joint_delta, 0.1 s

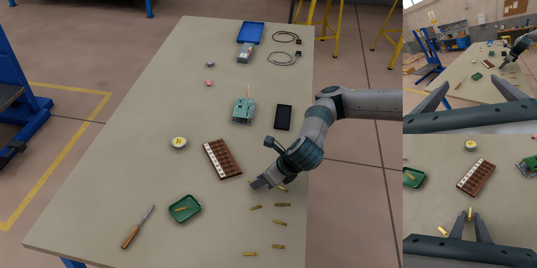R joints 57 31 -73 123 -145 111 99, 579 -163 23, 46 -21 -86, -41 -91 0, 26. L joints 36 37 7 99 -86 89 -39, 656 308 263, 43 -83 -36, -89 -45 -4, 128. Torso joints 688. Camera 497 525 872, 27 -68 -68, -94 -33 -4

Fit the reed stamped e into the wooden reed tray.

R511504478495504483512500
